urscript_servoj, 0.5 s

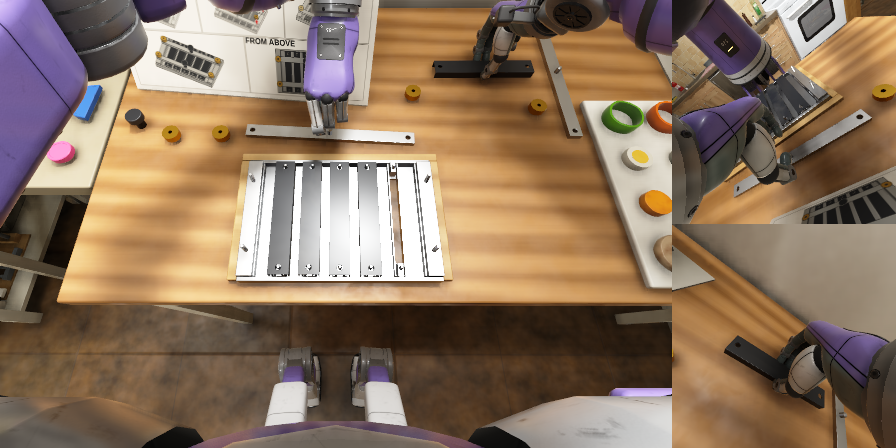R joints 117 50 -119 88 58 -38 59, 607 -273 19, 0 0 -100, 100 0 0, 25, tips 15 28 124, 23 67 126, 7 67 126, -10 41 61. L joints 105 7 -95 58 114 -105 -131, 462 19 46, 0 0 -100, 100 -6 0, 16, tips 17 -25 107, 17 -69 107, 6 -44 74, -10 -40 66. Torso joints 455. Base. Head 0 69. Camera 132 0 434, 36 0 -93, 0 -100 0
servoj([2.0349, 0.8788, -2.0750, 1.5320, 1.0176, -0.6658, 1.0329]) # right
rq_move(190) # right
set_thumb([0.015, 0.028, 0.124]) # right
set_index([0.023, 0.067, 0.126]) # right
set_middle([0.007, 0.067, 0.126]) # right
set_ring([-0.010, 0.041, 0.061]) # right
servoj([1.8257, 0.1216, -1.6593, 1.0055, 1.9855, -1.8380, -2.2826]) # left
rq_move(212) # left
set_thumb([0.017, -0.025, 0.107]) # left
set_index([0.017, -0.069, 0.107]) # left
set_middle([0.006, -0.044, 0.074]) # left
set_ring([-0.010, -0.040, 0.066]) # left
set_torso([0.455])
set_base([0.000, 0.000, 0.0000])
set_head([-0.0010, 1.2003])

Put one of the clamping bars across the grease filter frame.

servoj([2.1405, 0.9221, -2.0818, 1.6090, 1.1131, -0.7119, 0.9454]) # right
rq_move(229) # right
set_thumb([0.017, 0.049, 0.117]) # right
set_index([0.022, 0.055, 0.122]) # right
set_middle([0.006, 0.055, 0.122]) # right
set_ring([-0.010, 0.042, 0.058]) # right
servoj([1.8261, 0.1225, -1.6592, 1.0074, 1.9860, -1.8377, -2.2817]) # left
set_ring([-0.010, -0.040, 0.065]) # left
